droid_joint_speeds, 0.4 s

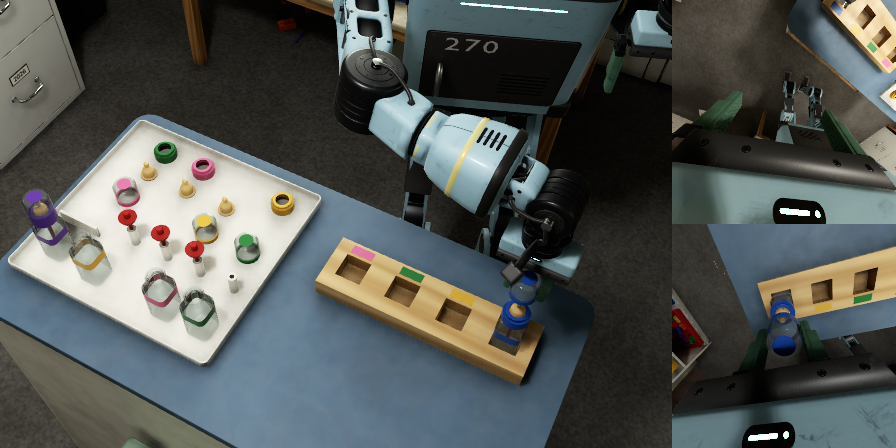R joints 112 -2 -99 66 97 -84 88, 519 57 991, 0 -1 -100, -36 -93 1, 44. L joints 132 53 -71 134 127 -105 89, 273 207 1198, 0 0 -100, 0 -100 0, 110. Torso joints 470. Base. Camera 1186 -163 2019, -59 -7 -81, -12 99 0

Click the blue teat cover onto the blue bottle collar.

[0.00, -0.02, -0.02, -0.02, 0.01, 0.01, 0.00, 0.64, -0.01, 0.01, 0.00, 0.00, 0.00, 0.00, -0.01, 0.00, 0.001, 0.000, 0.000, 0.000]
